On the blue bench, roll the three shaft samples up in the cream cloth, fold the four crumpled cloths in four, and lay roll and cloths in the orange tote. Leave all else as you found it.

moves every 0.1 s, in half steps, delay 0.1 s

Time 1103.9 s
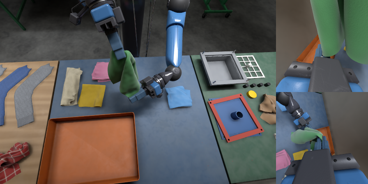C567 R493580311536569438499433426006e449590404 L499627293416511447461556573006e552590398

L498500501
hold
L500500500
hold
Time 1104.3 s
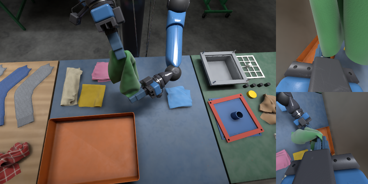C567 R493580311536569438499433426006e449590404 L498627293416511447461556573006e552590398

hold
hold
hold
hold
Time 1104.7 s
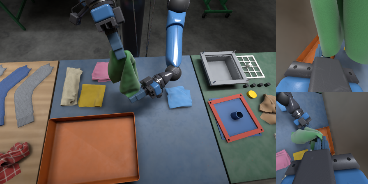C567 R493580311536569438499433426006e449590404 L499627293416511447461556573006e552590398

hold
hold
hold
hold
